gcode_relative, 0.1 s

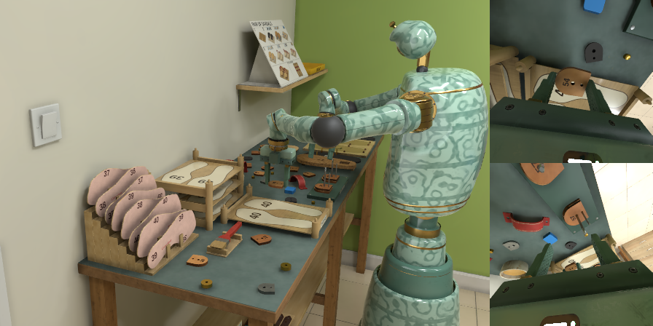R 378 81 136, 0 40 -92, -94 31 13, 71. L 479 276 81, 1 0 -100, -100 0 -1, 55. Base. Camera -14 1798 645, 36 -89 -30, -93 -38 2

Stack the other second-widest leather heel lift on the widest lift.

T1 G91 G1 X10.2 Y-12.1 Z-3.1 A-2.1 B3.1 C-8.7 S70.8
T2 G91 G1 X0.0 Y0.0 Z0.0 A0.0 B0.0 C0.0 S44.6
